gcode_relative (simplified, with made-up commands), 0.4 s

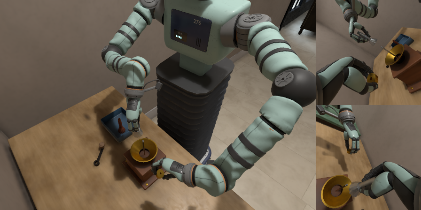R 464 70 1103, 0 0 -100, 88 47 0, 8, tips 13 25 104, 20 46 106, 6 46 105. L 514 229 1034, 25 -38 -89, -16 89 -42, 20, tips 13 -22 104, 20 -55 105, 5 -53 105. Base. Camera 729 417 1653, -52 -47 -72, -66 75 -1

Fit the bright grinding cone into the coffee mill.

T1 G91 G1 X-5.2 Y19.1 Z-10.6 A-0.3 B0.1 C0.1 S0.0
T2 G91 G1 X0.0 Y0.0 Z0.0 A0.0 B0.0 C0.0 S4.3
